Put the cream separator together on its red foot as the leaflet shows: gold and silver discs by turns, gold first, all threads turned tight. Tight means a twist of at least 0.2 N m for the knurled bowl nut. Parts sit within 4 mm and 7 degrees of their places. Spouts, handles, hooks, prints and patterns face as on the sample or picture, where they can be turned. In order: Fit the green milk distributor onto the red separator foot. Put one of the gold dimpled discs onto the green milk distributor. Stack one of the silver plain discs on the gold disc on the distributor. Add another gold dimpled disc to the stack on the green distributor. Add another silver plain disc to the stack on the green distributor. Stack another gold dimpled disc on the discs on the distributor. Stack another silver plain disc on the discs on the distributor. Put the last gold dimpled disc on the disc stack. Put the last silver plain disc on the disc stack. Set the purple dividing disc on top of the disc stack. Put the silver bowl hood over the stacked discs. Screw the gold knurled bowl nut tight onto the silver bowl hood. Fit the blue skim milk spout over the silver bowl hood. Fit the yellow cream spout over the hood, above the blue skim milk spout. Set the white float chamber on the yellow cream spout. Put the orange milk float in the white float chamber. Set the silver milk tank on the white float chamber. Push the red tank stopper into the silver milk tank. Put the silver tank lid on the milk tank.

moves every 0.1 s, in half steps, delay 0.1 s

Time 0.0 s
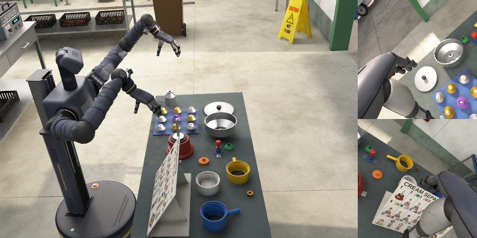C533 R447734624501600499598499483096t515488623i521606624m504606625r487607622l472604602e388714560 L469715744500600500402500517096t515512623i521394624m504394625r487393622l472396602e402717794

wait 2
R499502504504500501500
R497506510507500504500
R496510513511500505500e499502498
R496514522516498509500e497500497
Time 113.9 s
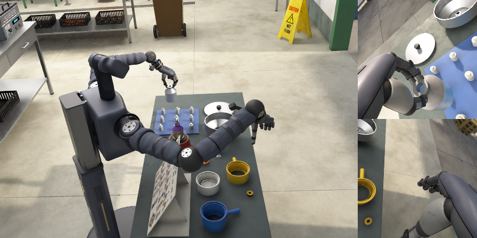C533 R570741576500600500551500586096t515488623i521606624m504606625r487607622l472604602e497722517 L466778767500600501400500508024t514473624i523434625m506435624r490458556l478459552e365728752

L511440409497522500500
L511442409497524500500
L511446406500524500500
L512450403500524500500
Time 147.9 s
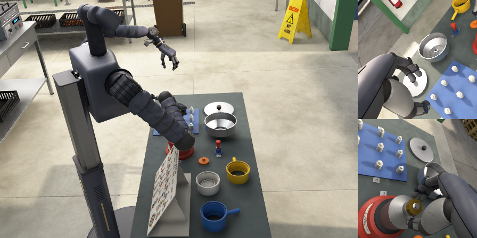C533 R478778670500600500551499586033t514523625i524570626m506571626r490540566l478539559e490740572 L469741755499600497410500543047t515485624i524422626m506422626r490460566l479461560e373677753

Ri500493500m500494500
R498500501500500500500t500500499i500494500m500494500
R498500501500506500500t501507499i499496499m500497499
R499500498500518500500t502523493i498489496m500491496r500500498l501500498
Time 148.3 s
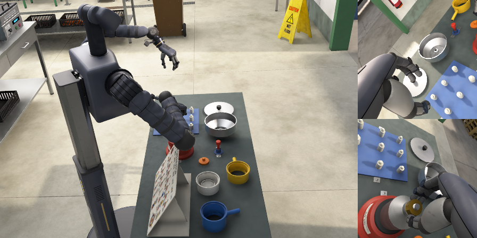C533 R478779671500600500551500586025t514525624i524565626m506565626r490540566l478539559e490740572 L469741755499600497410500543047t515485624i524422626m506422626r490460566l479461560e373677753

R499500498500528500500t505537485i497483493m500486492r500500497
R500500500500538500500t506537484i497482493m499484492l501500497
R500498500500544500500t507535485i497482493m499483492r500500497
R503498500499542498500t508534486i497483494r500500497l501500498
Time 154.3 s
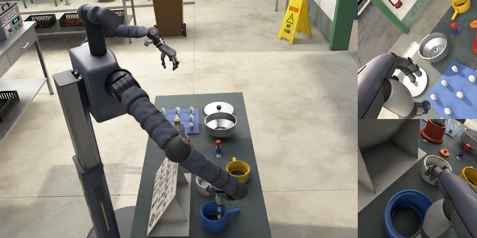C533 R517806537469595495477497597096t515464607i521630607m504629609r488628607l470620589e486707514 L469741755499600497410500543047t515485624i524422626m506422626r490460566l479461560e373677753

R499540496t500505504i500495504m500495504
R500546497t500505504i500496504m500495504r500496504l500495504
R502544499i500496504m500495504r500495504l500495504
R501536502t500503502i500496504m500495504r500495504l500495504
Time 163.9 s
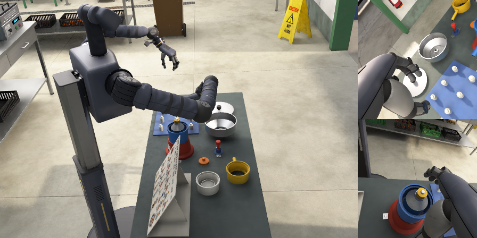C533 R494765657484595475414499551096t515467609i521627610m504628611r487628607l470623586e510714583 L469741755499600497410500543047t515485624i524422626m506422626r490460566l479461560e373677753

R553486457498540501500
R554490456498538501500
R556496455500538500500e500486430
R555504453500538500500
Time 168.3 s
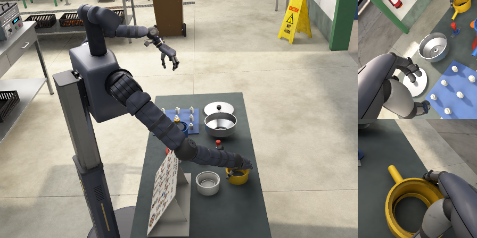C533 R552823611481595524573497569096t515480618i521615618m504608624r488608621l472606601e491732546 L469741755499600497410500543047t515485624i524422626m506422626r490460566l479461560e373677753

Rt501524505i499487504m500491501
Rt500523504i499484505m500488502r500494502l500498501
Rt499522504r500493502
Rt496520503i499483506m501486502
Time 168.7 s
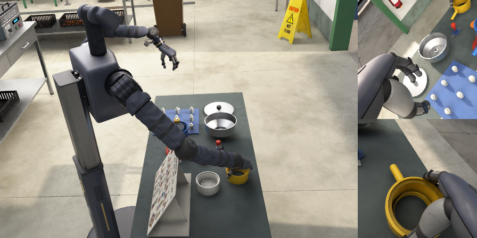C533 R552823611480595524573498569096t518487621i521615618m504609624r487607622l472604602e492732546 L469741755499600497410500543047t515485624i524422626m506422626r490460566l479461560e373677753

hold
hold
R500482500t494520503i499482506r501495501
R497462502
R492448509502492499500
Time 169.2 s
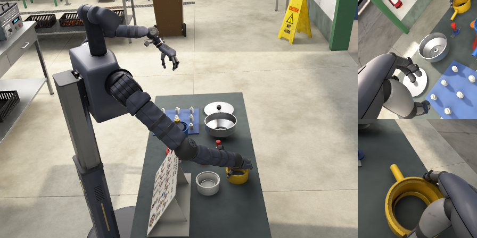C533 R552822611480595524572498569096t517486621i521615618m504609624r487606622l472603602e492731545 L469741755499600497410500543047t515485624i524422626m506422626r490460566l479461560e373677753

R482446513500480500500
R481448517500470500500
R479454519501464502500
R479458521501462502500
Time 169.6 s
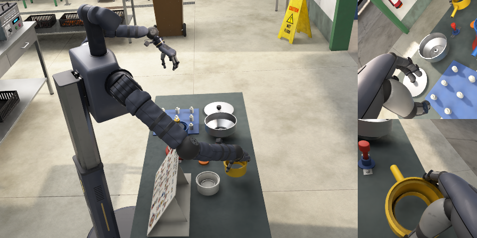C533 R549811613478595521563498578096t516486621i521615618m504609624r487606621l472603602e494725539 L469741755499600497410500543047t515485624i524422626m506422626r490460566l479461560e373677753

R479458521502462499500t495520502r502495501
R477460520502462499500e517484509
R477460520501462502500
R477460520501464502500t495518502i499480507m502484503
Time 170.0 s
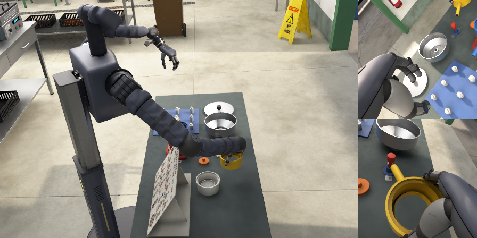C533 R544803617473595514539497592096t516487622i521617618m504610624r488607621l472603602e497723540 L469741755499600497410500543047t515485624i524422626m506422626r490460566l479461560e373677753

R476462521501462502500t494517502r501496501
R479460521500462500500
R479460521500462500500
R476460521500464500500
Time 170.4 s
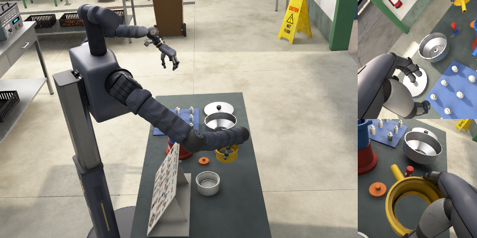C533 R539794621470595506512497599096t515487622i522617617m504611624r488608620l472603602e500720544 L469741755499600497410500543047t515485624i524422626m506422626r490460566l479461560e373677753

R476460521501464502500t496516502i498479507
R476460521501462502500
R476460521500462500500
R476460521500462500500
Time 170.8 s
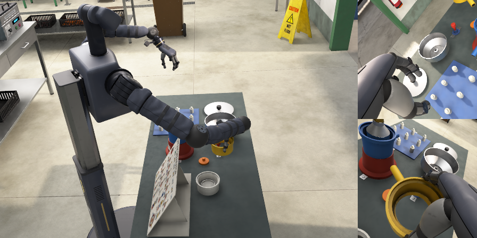C533 R533785626469595497480497598096t514486621i522616618m504610624r488608620l472603602e505718551 L469741755499600497410500543047t515485624i524422626m506422626r490460566l479461560e373677753

R476460521500462500500t497516502r501494502e520484533
R476460521500464500500e520484533
R477460520501464502500e518484534
R476460521500462503500
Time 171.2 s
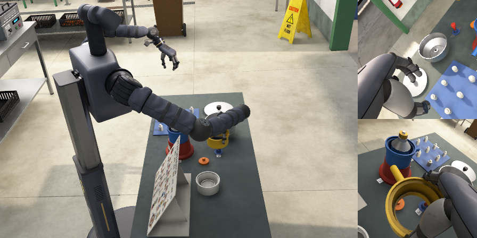C533 R529778630472595489457498590096t514486621i522616618m504610624r488607621l472603602e508715555 L469741755499600497410500543047t515485624i524422626m506422626r490460566l479461560e373677753

R476460521498462501500t498515502i497479506r501493502
R474462522500462500500
R473464521500464500500
R471464522500464500500
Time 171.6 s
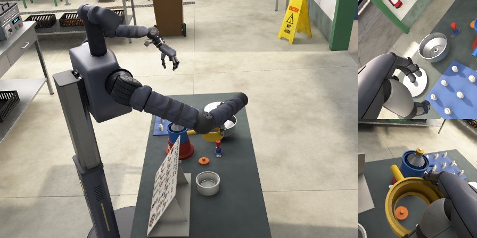C533 R524769634476595481433498574096t516486622i521616618m504610624r488606621l472603602e511712564 L469741755499600497410500543047t515485624i524422626m506422626r490460566l479461560e373677753

R470466523501462502500
R468470527501462502500
R465474527500464500500
R465476527500464500500
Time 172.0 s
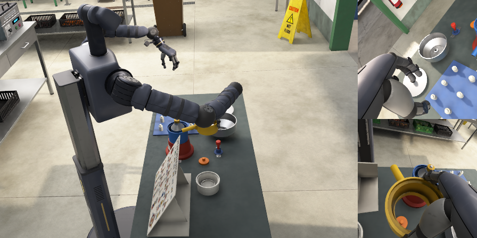C533 R518763639482595476415497553096t516485622i521616618m504610624r488606621l472603602e512710572 L469741755499600497410500543047t515485624i524422626m506422626r490460566l479461560e373677753

R463480528498462501500
R462482529498462501500
R460488530500462500500e499488551
R460490530501464502500e502476552
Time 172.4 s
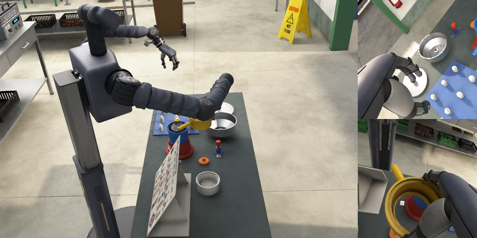C533 R510758645489595471404498527096t516485622i521616618m504610624r488606621l472603602e512709583 L469741755499600497410500543047t515485624i524422626m506422626r490460566l479461560e373677753

R460492530501464502500e503466553
R460496530500464500500e498470557
R460500530500462500500e494474558
R460502530500462500500e489476558
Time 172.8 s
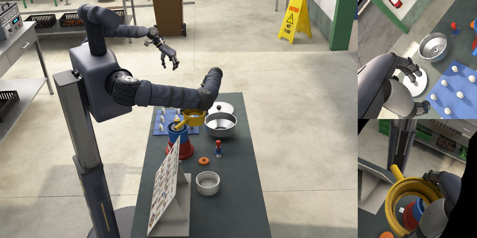C533 R502757651498595469400498500096t516485622i521616618m504610624r488606621l472603602e512703594 L469741755499600497410500543047t515485624i524422626m506422626r490460566l479461560e373677753

R460504530500464500500e481494555
R460504530500464500500
R459504529501464502500t495516502i498478507m502484502
R459506529500462500500
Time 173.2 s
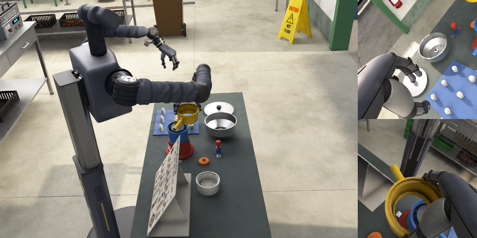C533 R494758658506595470404498472096t516485622i521616618m504610624r488606621l472603602e508701606 L469741755499600497410500543047t515485624i524422626m506422626r490460566l479461560e373677753

R461508527500462500500
R461510527500462500500
R462516529500466500500
R460536530500476500500
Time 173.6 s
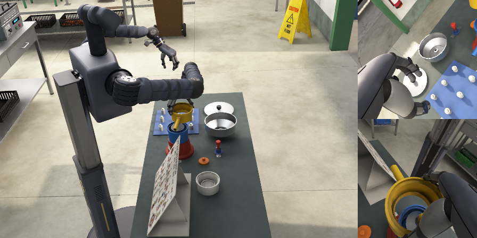C533 R486760664515595473416498446096t516485621i521616618m504609624r488606621l472603602e502702618 L469741755499600497410500543047t515485624i524422626m506422626r490460566l479461560e373677753

R462556529500488500500
R476564518500496500500
R491562504e474522515
R499538498
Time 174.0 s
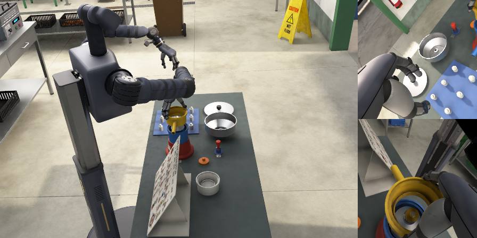C533 R478770670518595474423497437096t516485621i521616618m504609624r488606621l472603602e493707626 L469741755499600497410500543047t515485624i524422626m506422626r490460566l479461560e373677753

hold
hold
hold
R498502501504494495500
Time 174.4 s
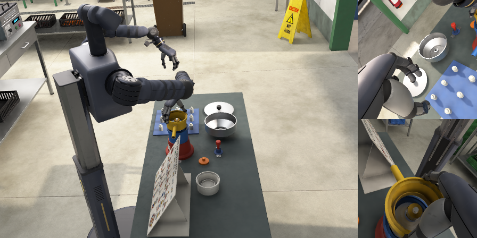C533 R478775670518595474423497437096t516485621i521616618m504609624r488606621l472603602e491708627 L469741755499600497410500543047t515485624i524422626m506422626r490460566l479461560e373677753

R498506501506490488500
R498506501506488485500
R497506500506490485500
R497508500504494492500
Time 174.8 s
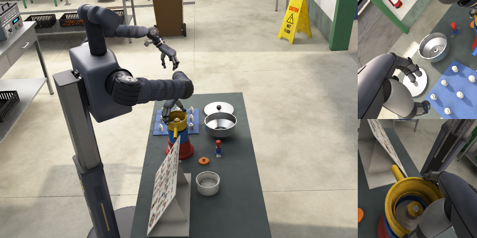C533 R478777670526594479427505432096t516485621i521616618m504609624r488606621l472603602e491708627 L469741755499600497410500543047t515485624i524422626m506422626r490460566l479461560e373677753

R499512498t495517502m503485502r502494502
R496510498e495518496
R495506496e495520494
R498506497496500505500r501491502
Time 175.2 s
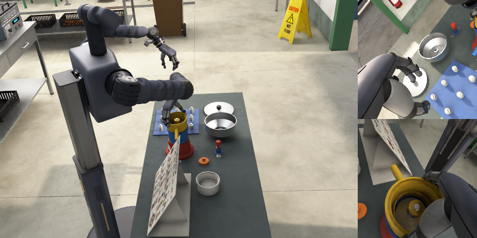C533 R478779670530594481429509430096t516485622i522616618m505610624r488606621l472603602e491710626 L469741755499600497410500543047t515485624i524422626m506422626r490460566l479461560e373677753

R501506502493500508500
R504508505492500509500
R505506506492500509500r501494502
R505504504495500506500
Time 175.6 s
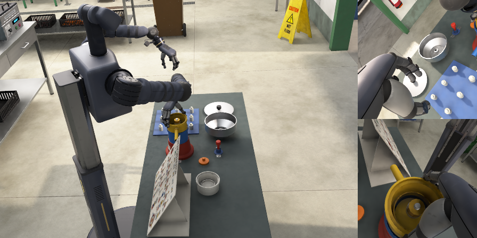C533 R478780670526594478428503430096t516485622i522616618m505609624r488606621l472603602e488712628 L469741755499600497410500543047t515485624i524422626m506422626r490460566l479461560e373677753

hold
Rr502491502
hold
Rt496513502i497484506m501489502r501494502
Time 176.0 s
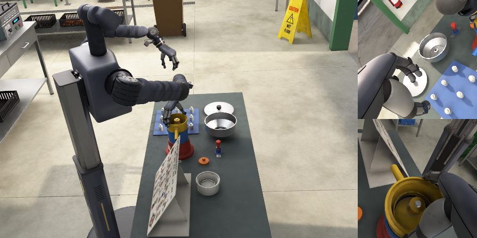C533 R478781671523594476428499430096t516485622i522616618m505610624r488606621l472603602e486712630 L469741755499600497410500543047t515485624i524422626m506422626r490460566l479461560e373677753

R501500502500498500500t499504501i499495502m500496501r500498501
Rt500499500i500501500m500501500r500501500l500501500
Rt499498499i500501499m501502499r500502499l500502499
R502500499t499498498i500502498m501502498r500503498l500504498
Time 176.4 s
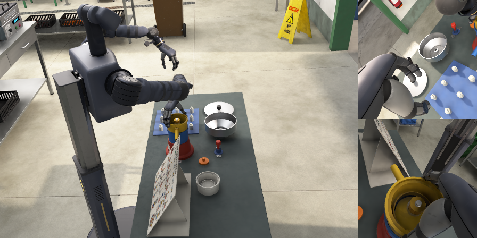C533 R479781671523594476429500430096t517482621i522619617m504612624r488608621l471604602e486712630 L469741755499600497410500543047t515485624i524422626m506422626r490460566l479461560e373677753

Rt499497497i500503497m501503497r500504498l500505497
R500498500500502500500t499490494i500512490m500512490r500514490l500511491
Rt499485490i500510491m499515487r500518487l499514487
R500494500t497489493i499506495m499512491
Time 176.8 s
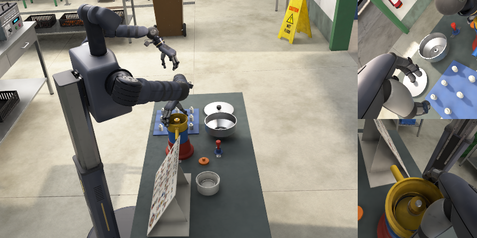C533 R479781671523594476428500430096t516472615i522628609m505623615r487621612l471616594e486712630 L469741755499600497410500543047t515485624i524422626m506422626r490460566l479461560e373677753

R500466497t500495495i499499501m499505496r500507495l499507493
R500430497t500499498
R502404499500510500500e539460485
R506398498500520500500e545440486
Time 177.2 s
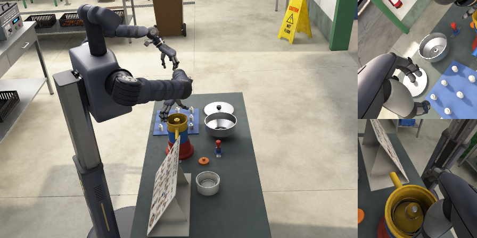C533 R479768671523594476427500432096t515467609i521627609m504627611r487628607l470623586e492707627 L469741755499600497410500543047t515485624i524422626m506422626r490460566l479461560e373677753

R527418479498528501500e553450464
R551450458498534501500e561462441
R569496442500536503500e560472430
R578530433501534502500e552478430
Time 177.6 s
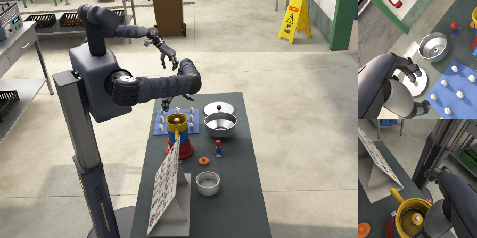C533 R486756665517594472415500448096t515467609i521627610m504628611r487628607l470623586e501699621 L469741755499600497410500543047t515485624i524422626m506422626r490460566l479461560e373677753

R579550432501534502500
R576552435500534500500
R570554434498534501500
R564556429500534500500
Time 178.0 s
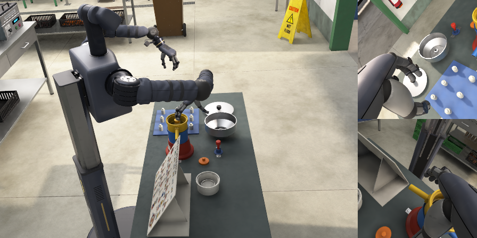C533 R502766651508595469404499471096t515467609i521627610m504628611r487628607l470623586e510698605 L469741755499600497410500543047t515485624i524422626m506422626r490460566l479461560e373677753

R555556420501534502500e517520424
R545556413500534500500e514516416
R531556409500534500500e509518410
R519556405500534500500
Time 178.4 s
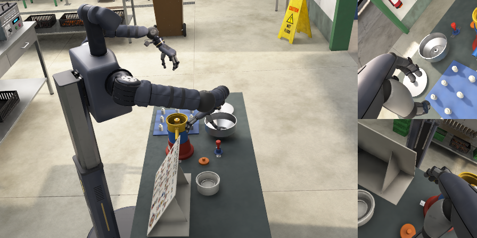C533 R513779633500595468400498497096t515467609i521627610m504628611r487628607l470623586e514703589 L469741755499600497410500543047t515485624i524422626m506422626r490460566l479461560e373677753

R509552403502534499500
R502552403503534500500
R501552402501534502500
R499554403500534500500
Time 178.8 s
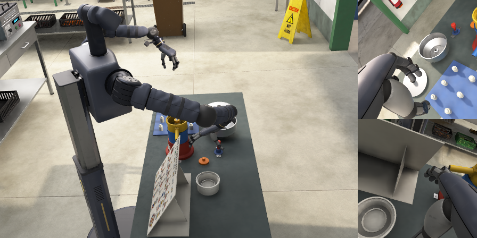C533 R514792610490595470403498525096t515467609i521627610m504628611r487628607l470623586e512709562 L469741755499600497410500543047t515485624i524422626m506422626r490460566l479461560e373677753

R500560407500534500500
R499566420500532500500
R501570449500528500500
R500566477502522499500
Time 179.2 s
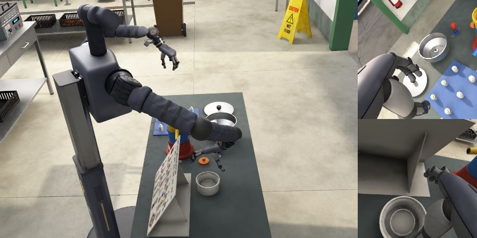C533 R514804594484595473411498545096t515467609i521627610m504628611r487628607l470623586e508712551 L469741754499600497410500543047t515485624i524422626m506422626r490460566l479461560e373677753

R499540496502512499500
R500514500500504500500
hold
hold
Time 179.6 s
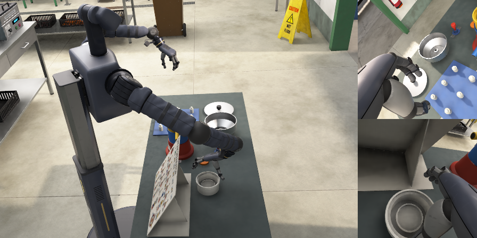C533 R514811593482595475415497553096t515467609i521627610m504628611r487628607l470623586e506717551 L469741755499600497410500543047t515485624i524422626m506422626r490460566l479461560e373677753

R500518500t500502503i500495504m500496504r500495504l501496504
R502538499t500505504i500494504m500495504r500494505l501495505
R500548500i500494504m500495504r500494504l501496504
R503544500i500495504m500495504r500494504l501498503
